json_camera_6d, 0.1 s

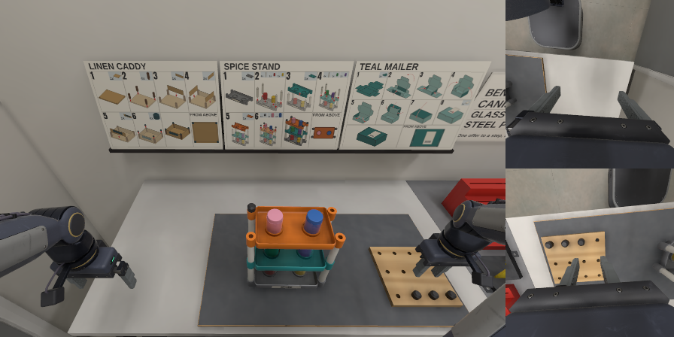R 469 277 631, -1 76 65, -100 -1 0, 40. L -347 270 558, 0 75 66, -100 0 0, 110. Base. Head 0 41. Camera 788, 0 -75 -66
{"right": {"position": [0.469, 0.277, 0.631], "rotation": [-0.003, 0.652, -0.758, -1.000, -0.007, -0.002], "gripper": 0.040}, "left": {"position": [-0.347, 0.270, 0.558], "rotation": [-0.001, 0.656, -0.754, -1.000, 0.000, 0.001], "gripper": 0.110}, "base": [0.000, 0.000, 0.000], "head": [0.001, 0.716]}

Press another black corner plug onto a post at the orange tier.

{"right": {"position": [0.491, 0.316, 0.658], "rotation": [-0.003, 0.656, -0.755, -1.000, -0.003, 0.001], "gripper": 0.040}, "left": {"position": [-0.347, 0.270, 0.558], "rotation": [-0.001, 0.655, -0.755, -1.000, -0.001, 0.000], "gripper": 0.110}, "base": [0.000, 0.000, 0.000], "head": [-0.002, 0.717]}
